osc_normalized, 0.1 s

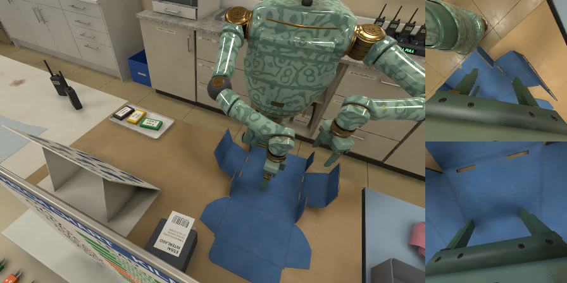R 475 21 15, 0 -1 -100, -99 11 0, 100. L 406 184 134, -4 -7 -100, 88 47 -7, 76. Base. Camera 1026 -59 717, -67 -18 -72, -30 95 4

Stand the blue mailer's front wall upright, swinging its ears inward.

[0.000, 0.000, 0.000, 0.000, 0.000, 0.000, -0.82, -0.068, -0.013, -0.038, 0.022, -0.024, -0.232, -0.71, 0.000, 0.000, 0.000]
